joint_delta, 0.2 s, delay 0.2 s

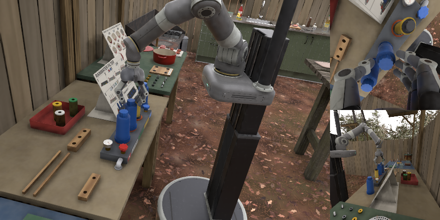R joints -53 52 -62 120 48 59 99, 516 24 208, 0 0 -100, -95 -30 0, 55, tips 0 -40 175, 30 37 178, 0 39 178, -30 37 178. Torso joints 931. Base. Camera 476 1195 813, -10 -87 -48, -99 5 12

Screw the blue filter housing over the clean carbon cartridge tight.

R576411611504419394103501t500499500i500501500m500500500r500501500 B500500500
